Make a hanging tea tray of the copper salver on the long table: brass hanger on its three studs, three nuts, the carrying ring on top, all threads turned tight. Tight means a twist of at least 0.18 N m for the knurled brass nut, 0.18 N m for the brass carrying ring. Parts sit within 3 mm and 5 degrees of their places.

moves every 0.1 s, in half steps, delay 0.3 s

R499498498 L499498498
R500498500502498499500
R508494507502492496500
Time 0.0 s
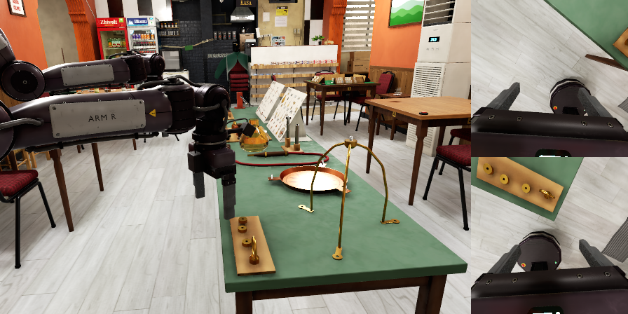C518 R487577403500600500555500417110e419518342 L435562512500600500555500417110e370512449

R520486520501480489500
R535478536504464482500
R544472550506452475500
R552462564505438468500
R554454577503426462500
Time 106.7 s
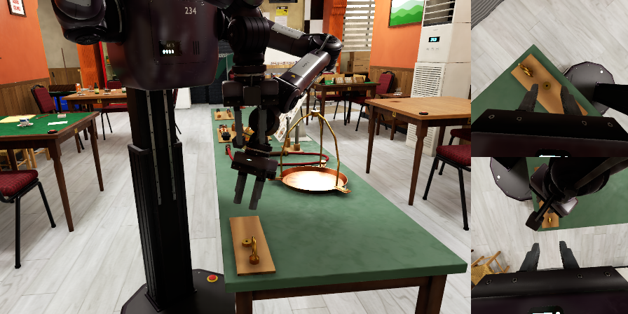C518 R506547415501600501600499506037e440453395 L502593432474593474429500570042e566501506

hold
hold
hold
hold
hold
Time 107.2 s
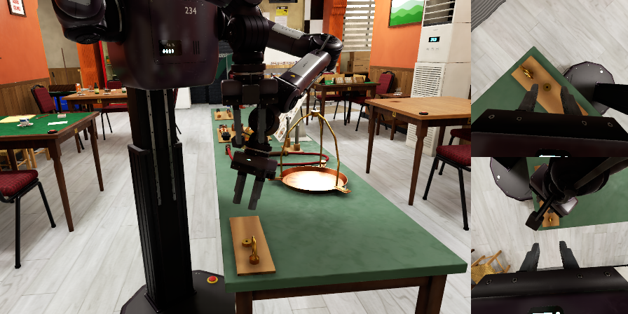C518 R507546417501600500600499506037e439453395 L503592434474593473429500570042e566501505

hold
hold
L501520504
L502546506
L502564509
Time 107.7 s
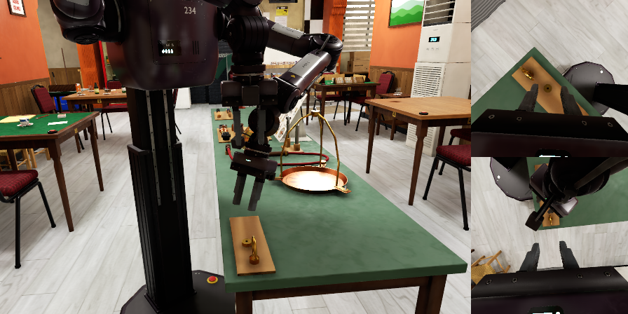C518 R507547416501600500600499506037e439453395 L503593433474593474429500570042e566501505

L502572509
L502568506
L503552500
L502528499e493508491
hold
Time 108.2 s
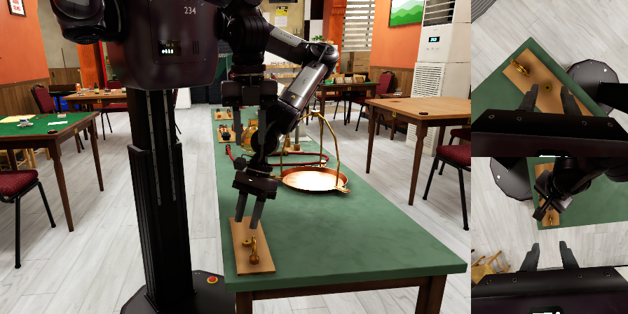C518 R507547416501600500600499506037e439453395 L504608435474593474429500570042e564508506

hold
L498498501
L498500501
L497510500
L499522498
L499526498
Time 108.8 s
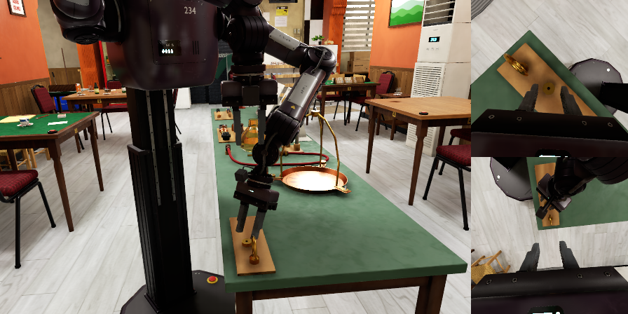C518 R507547416501600500600499506037e440453395 L504613434474593474429500570042e562510505

L497524500497500500460
L498514501497498500460
L498502501500500500460
hold
L499498498500500500500
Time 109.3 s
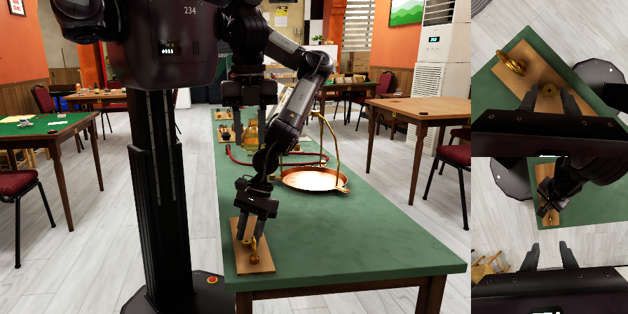C518 R507547416501600500600499506037e440453395 L504620434474593473429500570042e560513504

L497498500500500500473
L498498501
hold
hold
hold
hold
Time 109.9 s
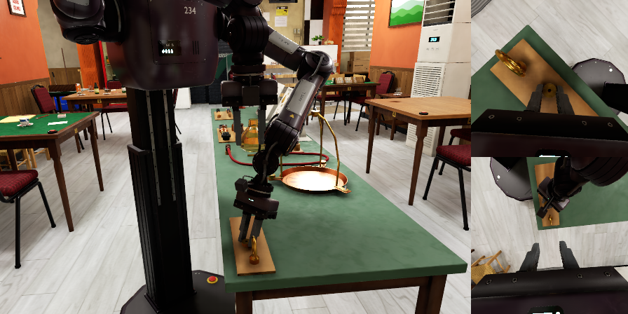C518 R507547416501600500600499506037e440453395 L504619434474593473429500570024e560514504

hold
L498474501
R498502501 L506452501
R498520501 L541446494500502500500
R500544503 L579452487500506500500
R501572502 L603466486500508500500e523456510
R506590498 L613480486500510500500
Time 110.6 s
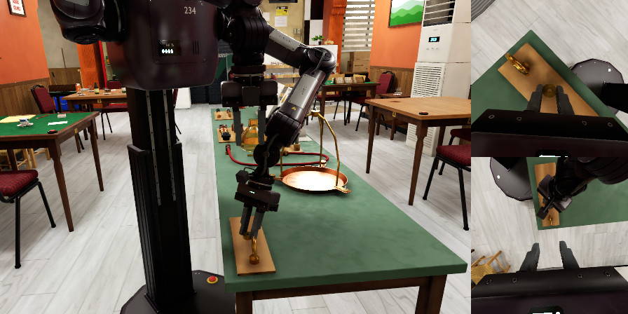C518 R507547416501600500600499506037e440453395 L506613434474593473429500570024e562511505

R511584489 L617490490500510500500
R515574483 L616494496500510500500
R508584494 L615496507500508500500
R496600508e530554512 L613500519500508497500
R491602515e527558515 L613506528500506497500
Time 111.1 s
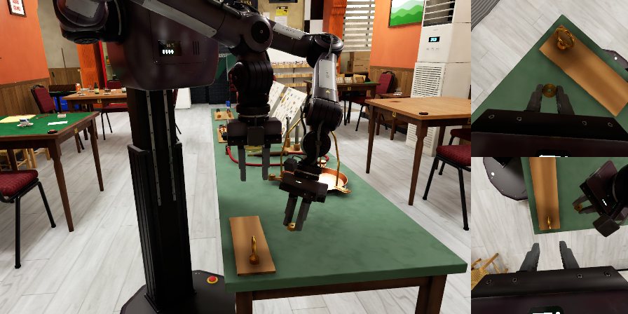C518 R509568414500600500600500506037e445464394 L536606430471593475435500576024e567501509

R491596515 L611508535500504500500
R491576512500500500500 L607510546500506500500
R493552508 L602510553499506498500
R496526505 L588510571502506499500e500496500
L573506588502506499500e505494514
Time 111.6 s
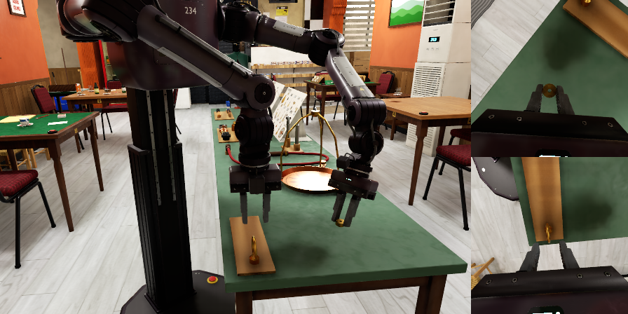C518 R509595416500600500600500506037e452480397 L569608437470593477440500580024e569498511

R496498501 L557502600499512498500e508494529
L540502613500516500500
L525500617500518500500
L512498620502518499500
L503496622502516499500
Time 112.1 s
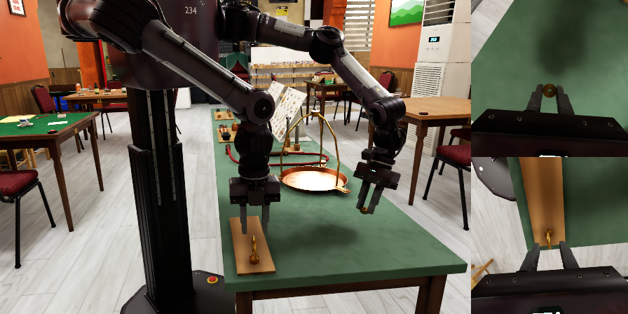C518 R509601417500600500600500506037e453485398 L590611460468593480448501585024e570496516

L498494621500516500500
L498496618500516500500
L499496610500514500500e497498548
L499496587501512502500e491506537
L498496562501508502500e493502521
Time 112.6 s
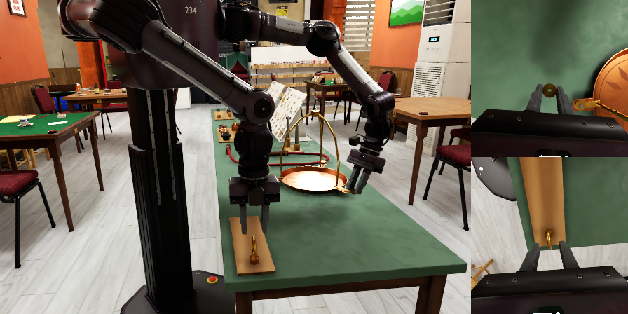C518 R509601417500600500600500506037e453485398 L594610494466593485462501593024e572491534

L497496532
hold
hold
hold
hold
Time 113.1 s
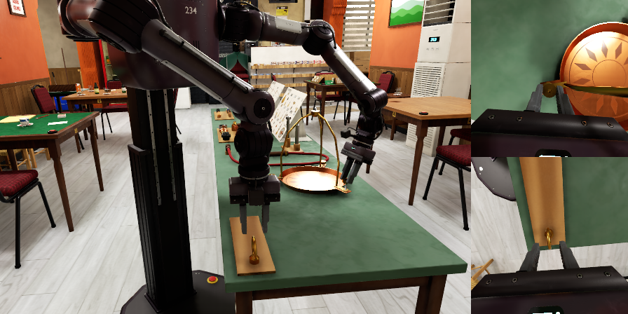C518 R509600417500600500600500506037e453485398 L594610512464593488470500595024e570489545

hold
L496496501
hold
hold
hold
L498498497500502500500
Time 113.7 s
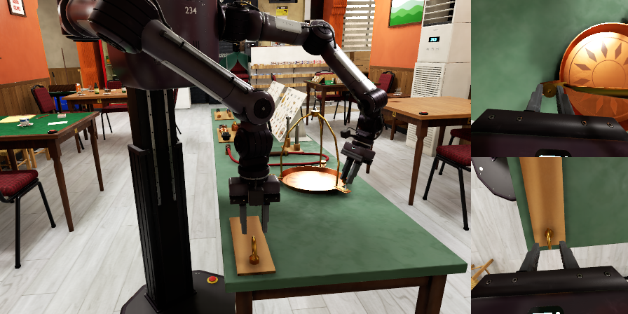C518 R509601417500600500600500506037e453485398 L594610512464593489470500595024e570489545

L498502494499504498500
L496504495
L496506498502502499500
L497508500
L498508501500500500500
L498508501
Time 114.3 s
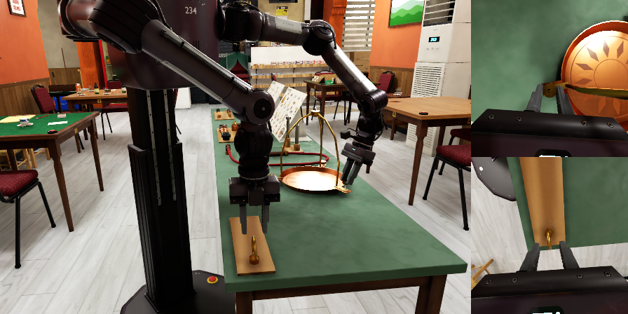C518 R509601417500600500600500506037e453485398 L594611510464593489471501596024e571490544

L496508501
L496508501
L497508500
L497506500
L497498500
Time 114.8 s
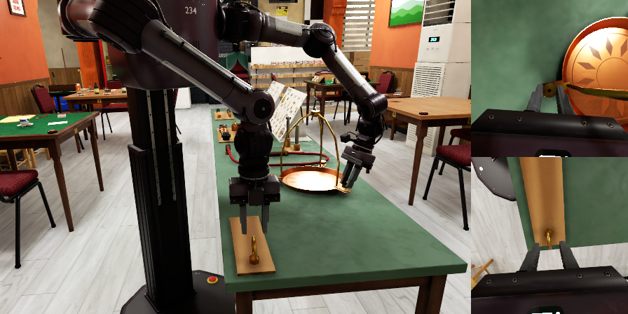C518 R509601417500600500600500506037e453485398 L594614510464593489472500596024e571492542

hold
hold
hold
hold
hold
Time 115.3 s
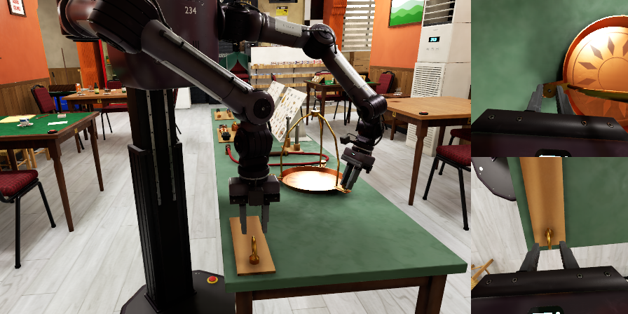C518 R509601417500600500600500506037e453485398 L594615510464593489472500596023e571492541

R497506500 L497498502500548500500
R497516500500502500500 L498498504500596500500e504522421
R496526498 L498498504502612499500e500526424
R496528498 L497498502502614499500e497518441
R496524501499502498500 L497498502500614500500e497508460
R497516500499502498463 L497498502500612500500
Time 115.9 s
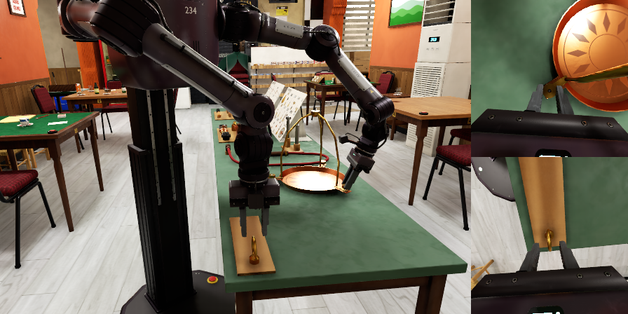C518 R509603417500600500600500505037e453486398 L594615511463593507518500598023e571494533

R497508500 L497498502500612500500e501494489
L498498501500614500500
L498498501500614500500e501496524
L498498501500612500500
L498498501501612502500e499494544
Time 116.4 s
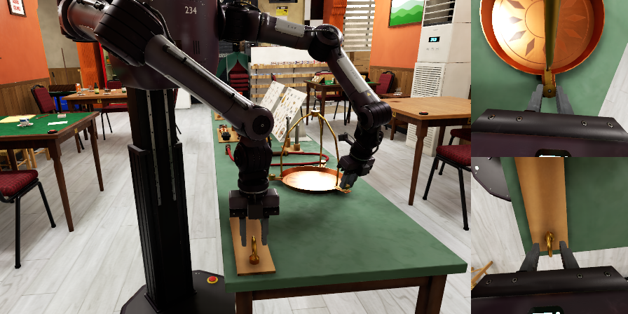C518 R508608417500600500600500504037e454490400 L594615511490593536596499529023e572494525

L498498501501604502500
L497498500501564502500
L496498501501522502500
hold
hold
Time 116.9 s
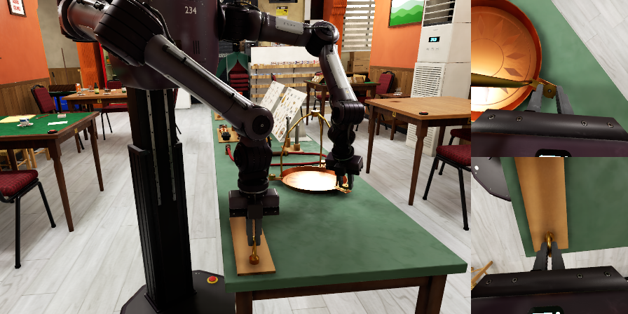C518 R508608417500600500600500504006e454490400 L595615511525593528576499435023e572491537

R497478500 L496498501500498500510
R498452501 L496498501500486500509
R501426502500492500500 L497498502501448502500
R502408503500482500500 L497498502500408500500
R508398504500468500500 L496498501500392500500
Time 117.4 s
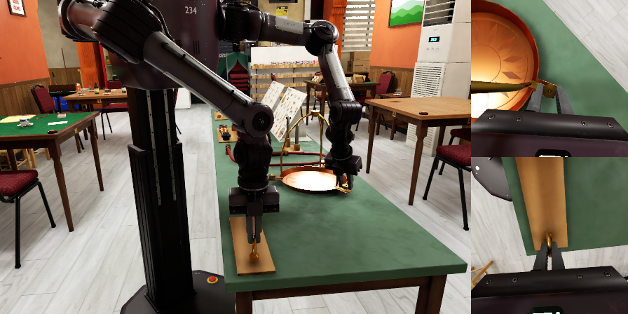C518 R508605416500600500600500504006e453489399 L595615511526593528574499433023e572490538

R511394507501456502500e504420505 L496498501500390500500
R512392509501452502500 L496498501500388500500
R513392510500450500500 L496498501500388500500
R513392507500450500500 L496498501499390498500
R512390506500450500500 L494496499499390498500
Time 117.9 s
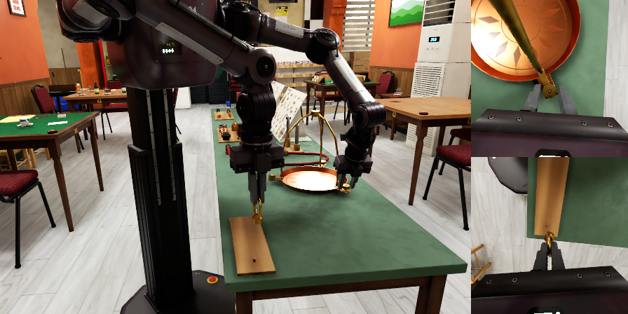C518 R511576418500600500593500537006e451467397 L594615511489593536596500528032e570498529

R513392507500450500500 L496496501500390500500
R513392507500452500500e496432531 L496498498500390500500
R512396506501454502500e496434534 L496498498500390500500
R511404507501458502500e496444534 L497496500500398500468
R508424507500466500500 L498496501499440498500
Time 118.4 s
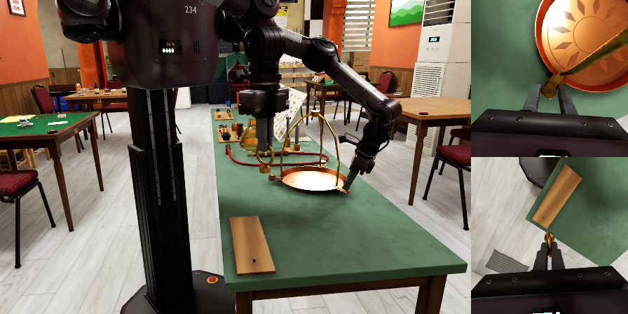C518 R516548420500600500568500573006e449451401 L594615511464593512531500595032e569503531

R502446503500476500500 L497496500499484498500
R502472499500488500500
R500492497 L496498498
hold
hold
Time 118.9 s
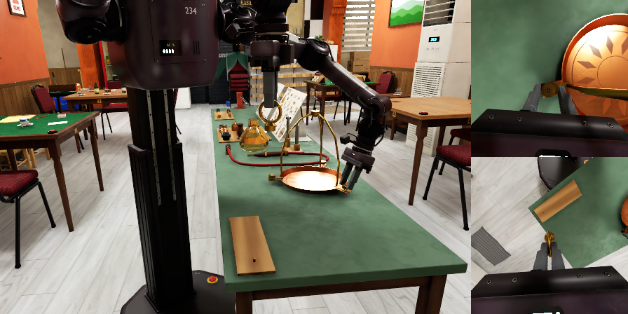C518 R518527421500600500542500591006e446436408 L594615511464593490473500596030e567503545

hold
hold
hold
L494500502500548500500
L495500504500596500500
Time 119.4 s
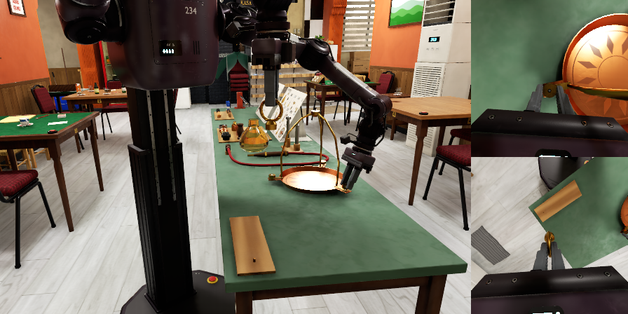C518 R519527421500600500541500591006e446436409 L594615511464593490473500596024e567503545

L497498502502612499500
L497498502502612499500
L497498502500612500500e507484457
L497498502500614500500
L498498501500614500500
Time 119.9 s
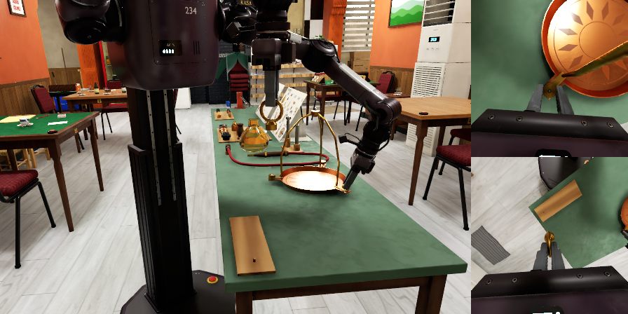C518 R519527421500600500541500591006e446436409 L594615511468593519550500587023e569503531

L498498501500612500500
L498498501500612500500
L498498501500612500500
L498498501500610500500
L497498500501602502510
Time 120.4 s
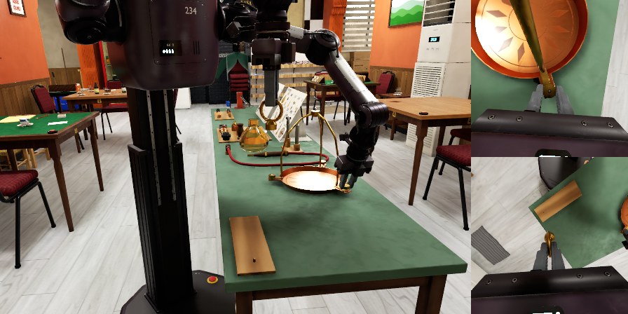C518 R519527421500600500541500591006e446436409 L594615511498593537600500507023e571497530

L497498500501562502509
L496498501500508500500
L496498501500452500500e501512469
L497500500500408500500
L497498500500390500500
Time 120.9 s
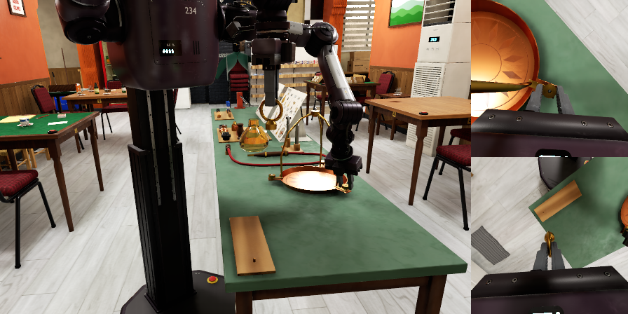C518 R519527421500600500541500591006e446436409 L595615511525593528574500433032e571491538

L494498502500388503500
L494496502498388501500
L496496501500390500500
L494498499500390500500
L494498499500388500500
